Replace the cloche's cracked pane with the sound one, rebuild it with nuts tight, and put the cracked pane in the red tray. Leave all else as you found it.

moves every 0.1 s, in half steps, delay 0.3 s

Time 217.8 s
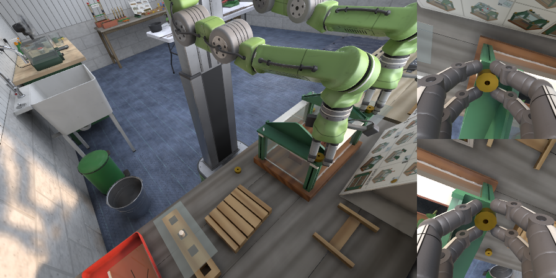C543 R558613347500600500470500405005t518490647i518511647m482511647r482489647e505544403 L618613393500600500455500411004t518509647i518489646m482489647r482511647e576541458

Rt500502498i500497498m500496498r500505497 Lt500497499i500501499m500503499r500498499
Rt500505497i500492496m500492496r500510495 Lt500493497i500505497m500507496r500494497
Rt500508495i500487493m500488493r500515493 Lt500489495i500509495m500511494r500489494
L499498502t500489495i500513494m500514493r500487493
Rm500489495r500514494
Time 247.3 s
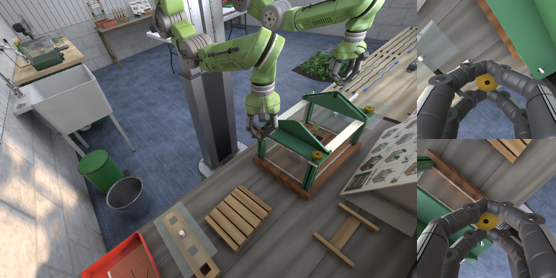C543 R523604369500600500400500497000t520497646i518504646m482503645r482497646e478556430 L605606431501600500401501484000t519504646i518497646m482498646r482503646e556554491

R528500517500402500500 L441508507500440503500
R518504535500412500500 L461504505500460503500
R505510552501428498500 L476502504502476501500
R490514564501458498500 L488500503500488500500
R481514559
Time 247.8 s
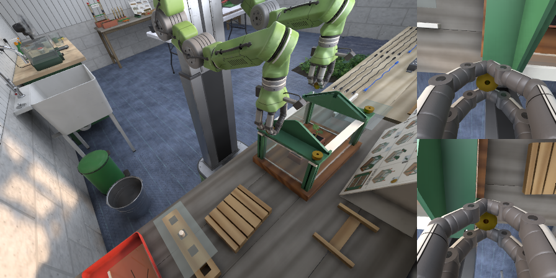C543 R530604374499600500438499422000t520497646i518504646m482503645r482497646e480555430 L588608433500600500428500431000t519504646i518497646m482498646r482503646e549553498

R482510545500498500500
R488506528
R494502513
hold
hold
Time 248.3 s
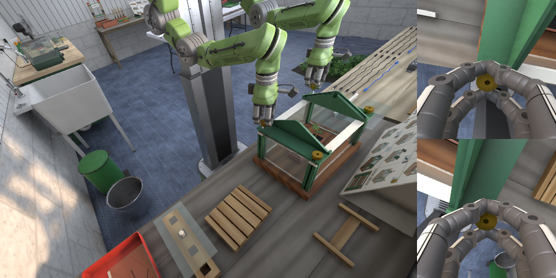C543 R527607386500600500454500411000t520497646i518504646m482503645r482497646e472557439 L586608433500600500431500427000t519504646i518497646m482498646r482503646e548553499

hold
hold
hold
hold
hold
